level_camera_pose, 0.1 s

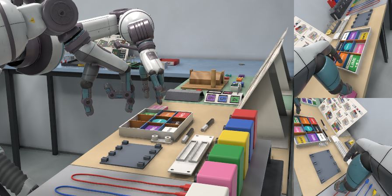R -96 251 962, -1 100 0, 97 1 26, 50, tips 21 10 154, 21 106 155, 8 54 93. L 16 334 1414, 4 100 2, -44 0 90, 52, tips 22 -8 153, 22 -107 155, 9 -54 92. Base. Camera 406, 0 23 97, 100 2 0
R476563491499600500597501526050t500500500i500500500m500500500 L504584604504600502456500590052t500500500i500500500m500500500 B500500500

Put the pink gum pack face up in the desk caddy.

Rt500499500 L505584609503600500482501598052t500501500
